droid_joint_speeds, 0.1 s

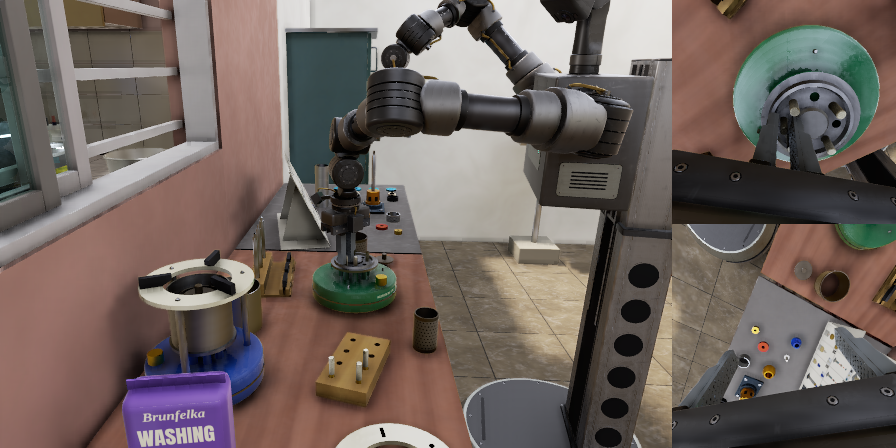R joints 140 11 -131 104 -50 41 -142, 500 -133 352, 0 0 -100, 62 78 0, 110. L joints 99 26 -116 94 -68 7 -59, 550 224 109, -1 0 -100, -59 -80 0, 14. Torso joints 660. Base. Camera 299 1251 542, 25 -92 -31, -97 -26 0

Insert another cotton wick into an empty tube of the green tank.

[-0.02, -0.01, -0.01, -0.03, 0.00, 0.01, -0.01, 0.00, 0.02, -0.01, 0.00, -0.05, -0.02, 0.05, -0.04, 0.82, 0.002, 0.000, 0.000, 0.00]
